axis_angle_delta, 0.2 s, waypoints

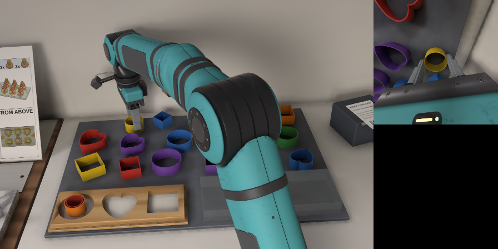R 895 255 37, 0 0 -100, 98 21 0, 52. Camera -168 233 734, 82 -10 -57, -16 -99 -6

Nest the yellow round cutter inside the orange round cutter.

position: 0.0 0.0 -0.1; rotation: 0.64 0.28 -0.71 0.4; gripper: 4.2
